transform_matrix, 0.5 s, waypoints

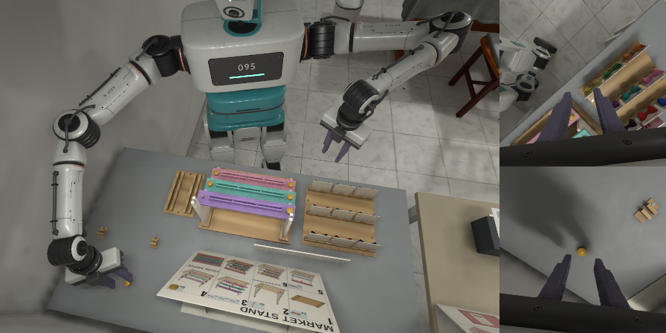R 611 -458 867, 18 4 -98, -24 97 -1, 42. L 329 249 1007, 0 0 -100, 77 63 0, 40. Base. Camera 723 -49 1730, -47 4 -88, 12 99 -2
right matrix: -0.953 -0.242 0.183 0.611 -0.240 0.970 0.036 -0.458 -0.186 -0.009 -0.982 0.867; gripper: 0.042
left matrix: -0.634 0.773 0.002 0.329 0.773 0.634 0.003 0.249 0.001 0.004 -1.000 1.007; gripper: 0.040
base: 0.000 0.000 0.000

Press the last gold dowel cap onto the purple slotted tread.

right matrix: -0.953 -0.240 0.187 0.613 -0.238 0.971 0.030 -0.467 -0.189 -0.016 -0.982 0.859
left matrix: -0.645 0.764 -0.004 0.329 0.764 0.645 -0.001 0.249 0.002 -0.004 -1.000 1.008
